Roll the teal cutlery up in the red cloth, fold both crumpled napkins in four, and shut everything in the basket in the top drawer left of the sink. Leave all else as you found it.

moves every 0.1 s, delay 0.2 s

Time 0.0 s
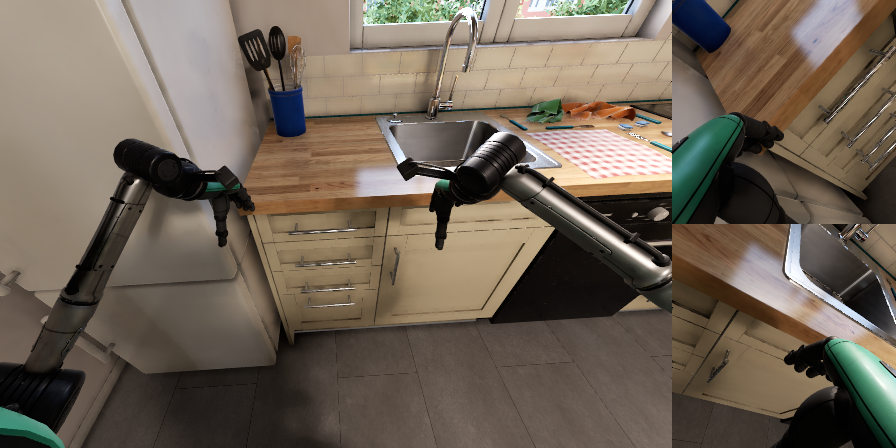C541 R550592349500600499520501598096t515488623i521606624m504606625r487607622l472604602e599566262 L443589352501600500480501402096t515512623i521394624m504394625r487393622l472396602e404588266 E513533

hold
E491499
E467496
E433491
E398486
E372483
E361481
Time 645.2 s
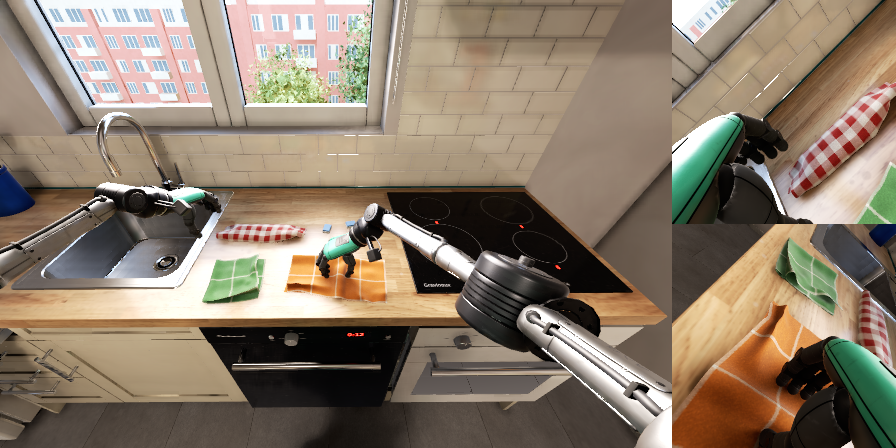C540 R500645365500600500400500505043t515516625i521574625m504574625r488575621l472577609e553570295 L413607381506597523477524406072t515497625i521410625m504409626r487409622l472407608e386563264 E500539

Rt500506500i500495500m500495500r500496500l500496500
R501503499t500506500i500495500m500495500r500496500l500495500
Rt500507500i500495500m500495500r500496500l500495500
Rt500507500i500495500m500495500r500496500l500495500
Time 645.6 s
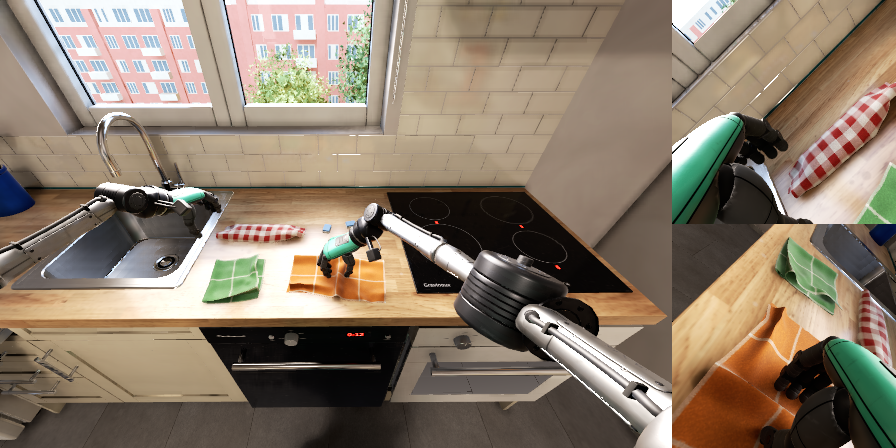C540 R500645366500600500400500505034t515519625i521568625m504568625r488570621l472572609e553570295 L413607381506597523477524406072t515497625i521410625m504409626r487409622l472407608e386563264 E500539

R500504499t500507499i500495500m500495500r500496500l500494500
Rt501507499i500495500m500495500r500496500l500494500
Rt501507500i500495500m500495500r500496500l500494500
R500503499i500495500m500495500r500496500l500494500
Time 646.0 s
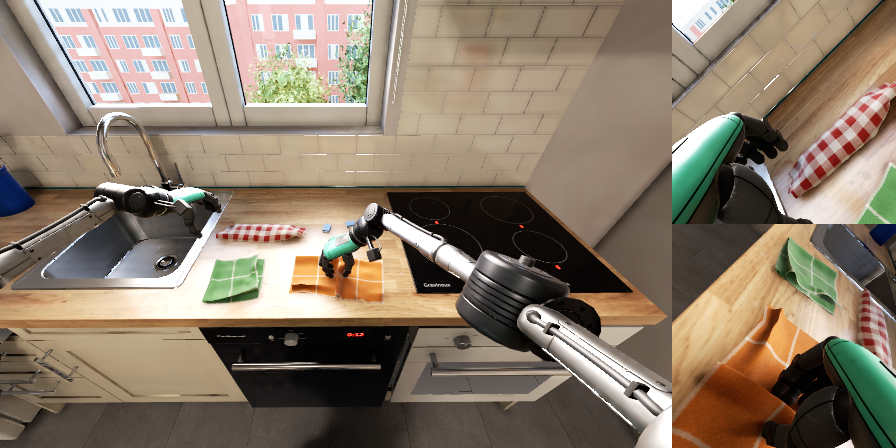C540 R500645365500600500400500505023t514524625i521562625m504561625r488565621l472565609e553570295 L413607381506597523477524406072t515497625i521410625m504409626r487409622l472407608e386563264 E500539

R501503499t500506500i500494500m500495500r500496500l500494500
Rt500508500i500494500m500495500r500496500l501494500
R501504499t500508500i500494500m500495500r500496500l501494500
Rt501509499i500493499m500495500r500496500l500494500
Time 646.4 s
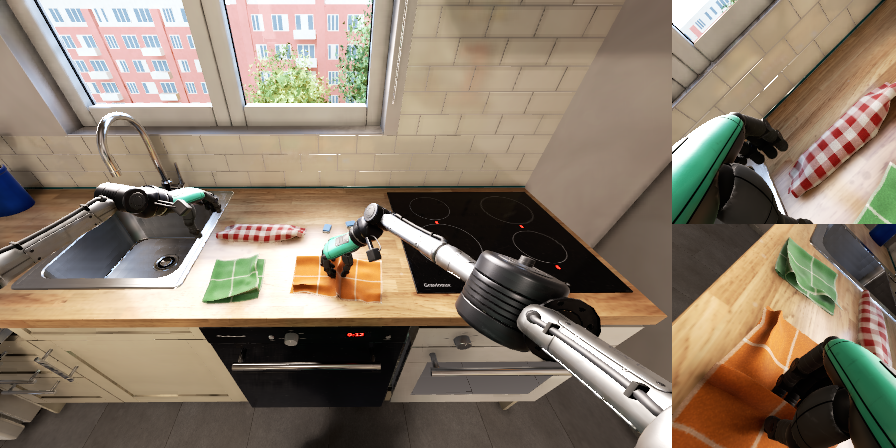C540 R500645365500600500400500505013t515528625i521557626m504556625r488560621l472559610e553570295 L413607381506597523477524406072t515497625i521410625m504409626r487409622l472407608e387563264 E500539

Rt501505499i500493498m500494500r500496500l500495500
R500504499t501510497m500498499r500493500
Rt502519494i499491496m501496497r500492500
Rt503527490i498487495m501495496
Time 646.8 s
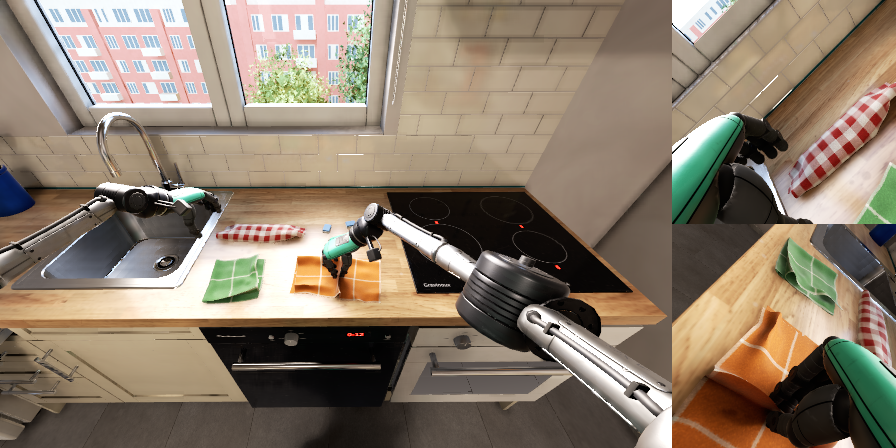C540 R500645365500600500400500505002t514533626i521551626m504550626r488555621l472550610e553570295 L413607381506597523477524406072t515497625i521410625m504409626r487409622l472407608e386563264 E500539

Rt504527490m501493497 L500500500
Ri499486494
R502503500
hold
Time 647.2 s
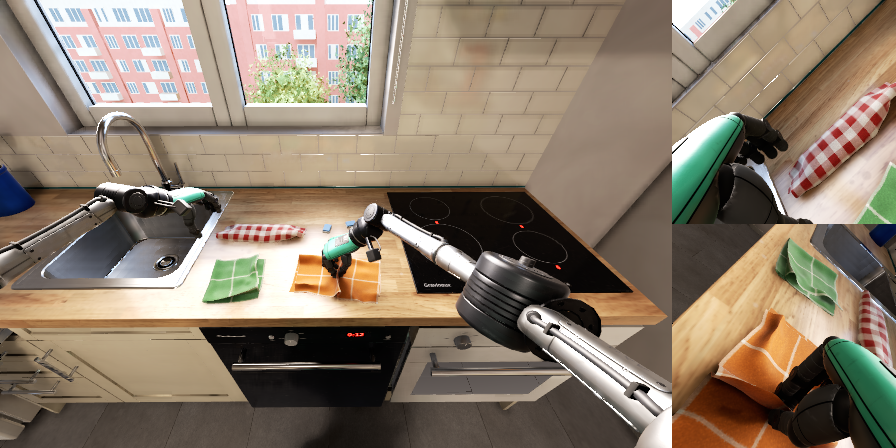C540 R500645365500600500400500505000t513536625i519550626m504550625r488547622l472549610e553570295 L413607381506597523477524406072t515497625i521410625m504409626r487409622l472407608e386563264 E500539

hold
Ri499485494m500493496
R501502499
R501500500
R502496500
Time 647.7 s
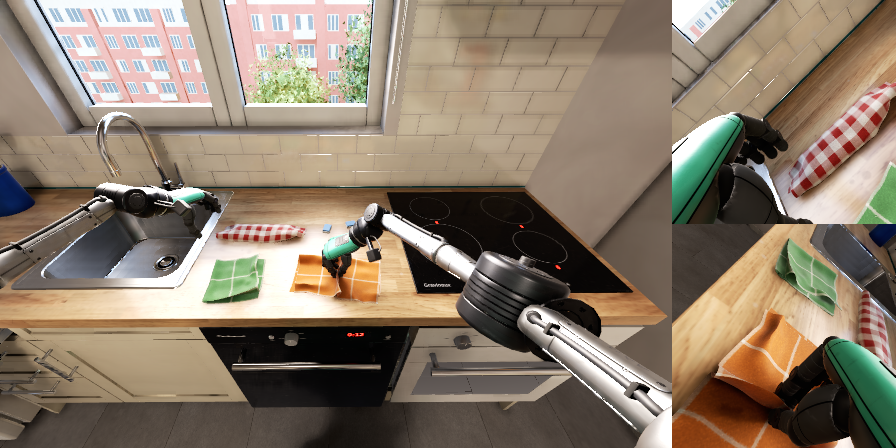C540 R500645365500600500400500505000t513536625i518551626m504550626r488547622l472549610e553570295 L413607380506597523477524406072t515497625i521410625m504409626r487409622l472407608e386563264 E500539

R501491500
R501487499
R500485499
R501484499
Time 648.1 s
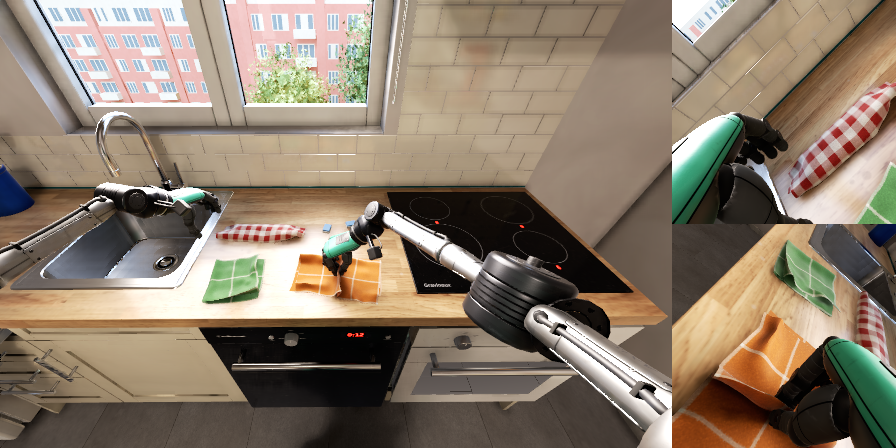C540 R500642365500600500400500505000t512536625i517550625m504551626r488547622l472549610e556570294 L413607380506597523477524406072t515497625i521410625m504409626r487409622l472407608e386563264 E500539

R500484500
R500485500
R500486500
R500488499
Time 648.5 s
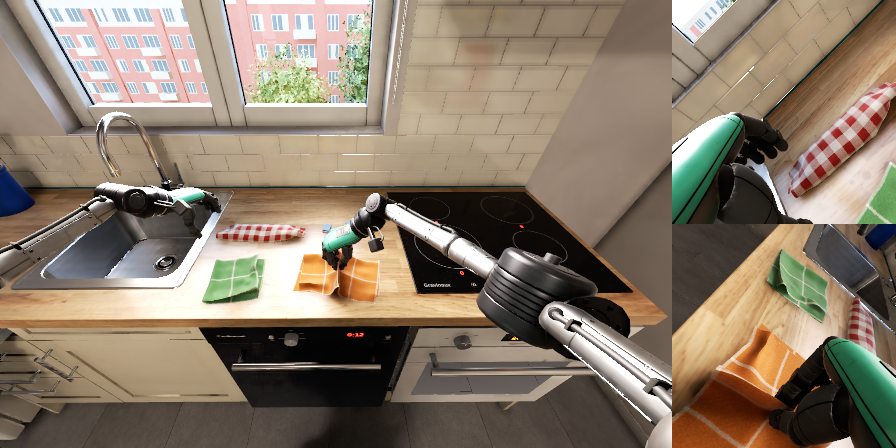C540 R500636365500600500400500505000t512536625i517550625m504551626r488547621l472549610e560569295 L413607380506597523477524406072t515497625i521410625m504409626r487409622l472407608e386563264 E500539

R500491500
R500495500
R500498500
hold
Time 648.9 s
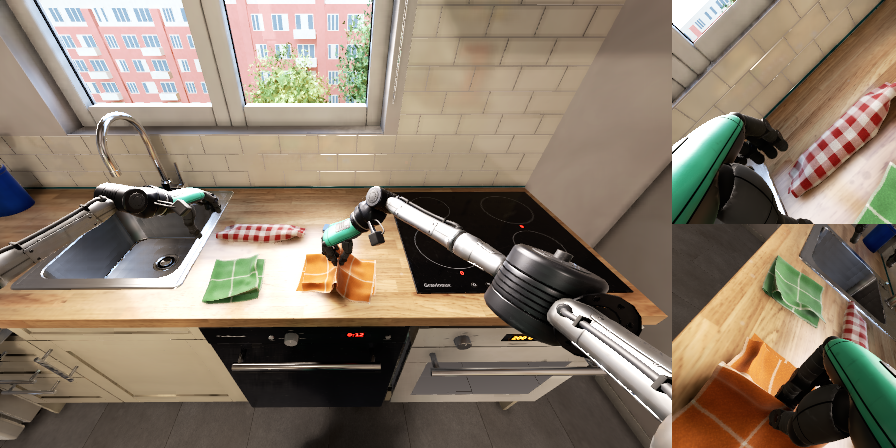C540 R500632365500600500400500505000t512536625i517550625m504551626r488547621l472549610e563568295 L413607380506597523477524406072t515497625i521410625m504409626r487409622l472407608e386563264 E500539

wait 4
R500499499
hold
hold
hold
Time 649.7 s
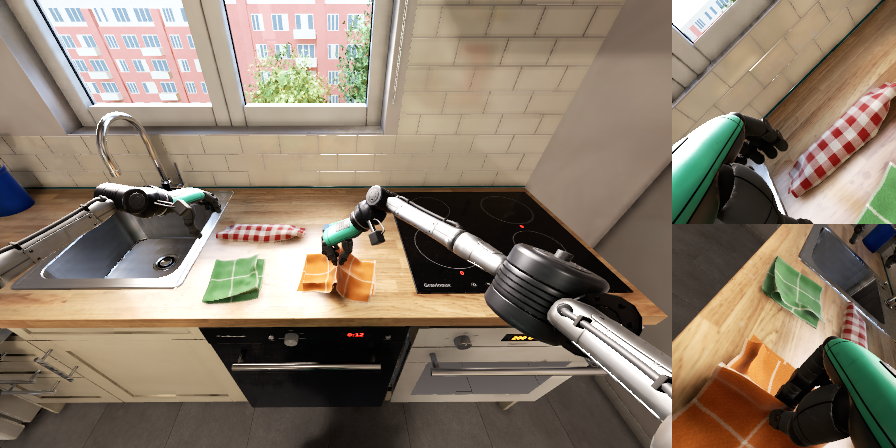C540 R500632365500600500400500505000t512536625i517550625m504551626r488547621l472549610e563567295 L413607380506597523477524406072t515497625i521410625m504409626r487409622l472407608e386563264 E500539

hold
R500496500
R500492500
R499485500500499500500
R499480500
